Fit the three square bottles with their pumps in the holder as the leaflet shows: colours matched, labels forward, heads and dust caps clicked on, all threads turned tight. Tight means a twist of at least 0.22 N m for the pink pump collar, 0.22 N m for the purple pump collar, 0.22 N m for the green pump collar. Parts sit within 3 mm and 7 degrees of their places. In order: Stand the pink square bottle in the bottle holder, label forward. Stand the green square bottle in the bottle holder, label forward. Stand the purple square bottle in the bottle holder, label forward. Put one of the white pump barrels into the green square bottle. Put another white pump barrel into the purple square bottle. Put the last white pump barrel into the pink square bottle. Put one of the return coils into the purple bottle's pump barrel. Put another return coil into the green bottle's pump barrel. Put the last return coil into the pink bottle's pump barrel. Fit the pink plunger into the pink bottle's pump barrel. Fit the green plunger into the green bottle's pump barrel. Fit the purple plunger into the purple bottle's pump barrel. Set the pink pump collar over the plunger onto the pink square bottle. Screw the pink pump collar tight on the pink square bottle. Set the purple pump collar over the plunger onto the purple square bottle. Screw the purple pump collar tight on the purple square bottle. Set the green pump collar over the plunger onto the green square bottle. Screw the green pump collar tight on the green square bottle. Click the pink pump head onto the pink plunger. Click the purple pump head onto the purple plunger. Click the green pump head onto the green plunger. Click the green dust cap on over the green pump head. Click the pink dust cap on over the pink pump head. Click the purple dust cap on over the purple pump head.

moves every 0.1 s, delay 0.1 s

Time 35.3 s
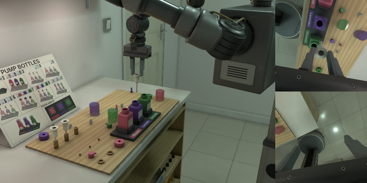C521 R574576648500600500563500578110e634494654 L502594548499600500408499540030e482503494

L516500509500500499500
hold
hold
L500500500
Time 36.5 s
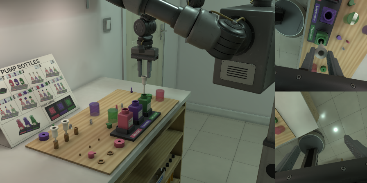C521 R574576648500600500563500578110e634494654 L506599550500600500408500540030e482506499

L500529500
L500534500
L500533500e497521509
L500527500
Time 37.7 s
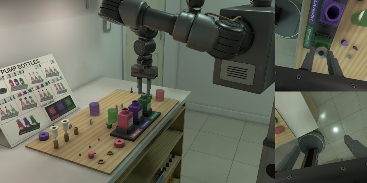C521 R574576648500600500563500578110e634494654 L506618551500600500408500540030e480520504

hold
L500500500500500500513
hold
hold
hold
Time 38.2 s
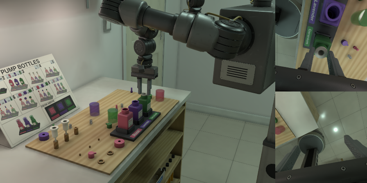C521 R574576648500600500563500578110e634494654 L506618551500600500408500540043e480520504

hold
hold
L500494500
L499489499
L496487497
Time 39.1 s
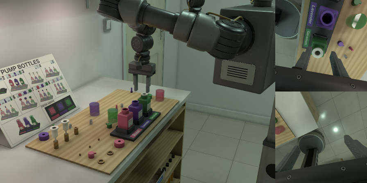C521 R575576648500600500563500578110e634494654 L500614546500600500408500540046e478517497

L454501468e488499455
L448501464e489501451
L446502463e491503452
L445503463e494504455
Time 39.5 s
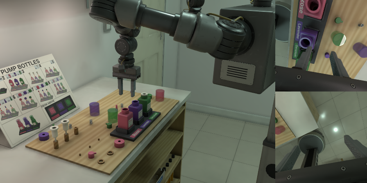C521 R574576648500600500563500578110e634494654 L482614533500600500408500540046e474517478

L446504463e496505459
L445505462e497508461
L445506462e498509467
L445507463e498515471
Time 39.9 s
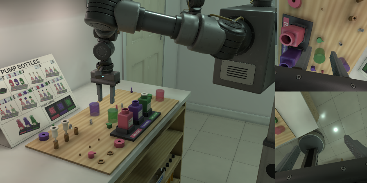C521 R574576648500600500563500578110e634494654 L461616517501600500408501540046e474520464

L445507463e499514476
L446507464e499512484
L448506465500500501500e499512490
L454505469e499512493
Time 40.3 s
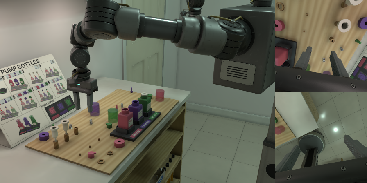C521 R574576648500600500563500578110e634494654 L441619502501600500408501540046e473525456

L463504475
L474502483
L484501490
L493500496
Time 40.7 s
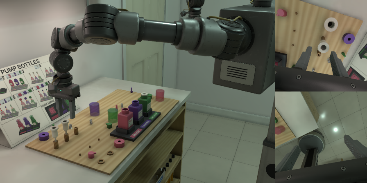C521 R574576648500600500563500578110e634494654 L430620494500600500408500540046e473528456

L497500499
hold
hold
hold
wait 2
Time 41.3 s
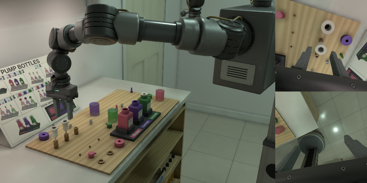C521 R574576648500600500563500578110e634494654 L429620494500600500408500540046e473528457

hold
L500500501
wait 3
L501505500
L501509499
L501511499
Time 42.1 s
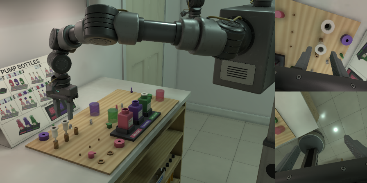C521 R574576648500600500563500578110e634494654 L429622494500600500408500540046e473529457

L500509499
L500506500
L500505501
hold
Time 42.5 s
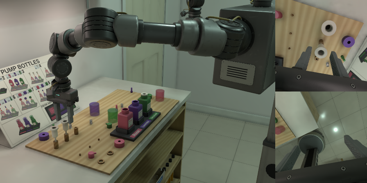C521 R574576648500600500563500578110e634494654 L429624494500600500408500540046e473531457

hold
hold
L500500499500500500475
hold
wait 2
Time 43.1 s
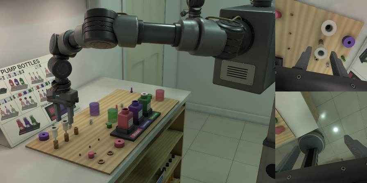C521 R574576648500600500563500578110e634494654 L429625494500600500408500540036e473531457

hold
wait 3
L501497500
L501495500
L500489501
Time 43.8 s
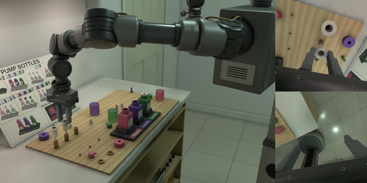C521 R574576648500600500563500578110e634494654 L429624494500600500408500540030e473530457

L500485500
L500478500
L503473501
L510468505
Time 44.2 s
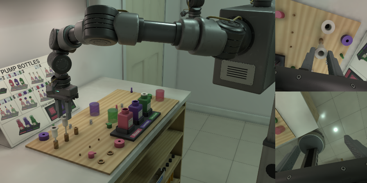C521 R574576648500600500563500578110e634494654 L429618494500600500408500540030e473526456

L521466510
L536465518
L548466524e507474494
L558470529e507472499
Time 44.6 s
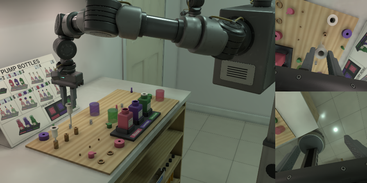C521 R574576648500600500563500578110e634494654 L439605499499600500408499540030e476519452

L562474530e506475505
L564480531e506475512
L563486531e505477519
L564492531e504481525
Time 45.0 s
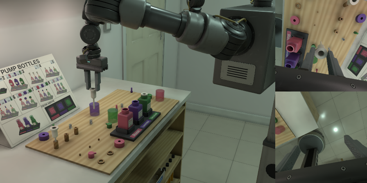C521 R574576648500600500563500578110e634494654 L461596511499600500408499540030e478509456

L564496531e502488530
L562499530e502491535
L557500528e503491538
L547501523
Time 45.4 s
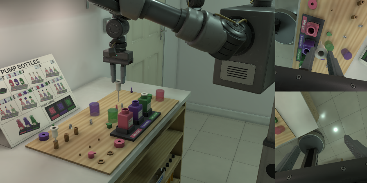C521 R574576648500600500563500578110e634494654 L485594524499600500408499540030e478504469

L534501517
L519501509
L508501504
hold
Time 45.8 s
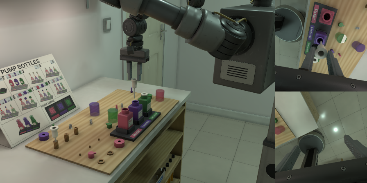C521 R574576648500600500563500578110e634494654 L496594530499600500408500540030e479503476

hold
hold
hold
L501505500
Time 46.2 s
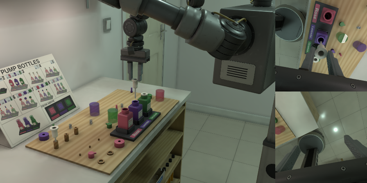C521 R574576648500600500563500578110e634494654 L496594530500600500408500540030e479503476

L500511499
L500515499
L500516500
L500522500
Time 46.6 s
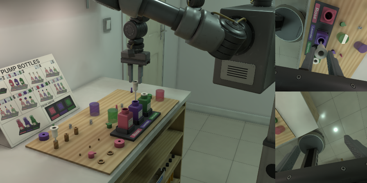C521 R574576648500600500563500578110e634494654 L496598530500600500408500540030e478506477

L500529500
L500533500e495521510
L500533500e496519510
L500527500e496517507
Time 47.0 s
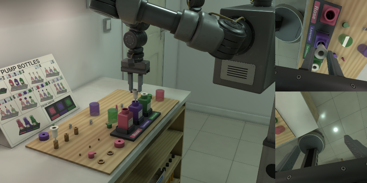C521 R574576648500600500563500578110e634494654 L496609530500600500408500540030e475514480

L501519500
L500513499
L500510499
L500506499
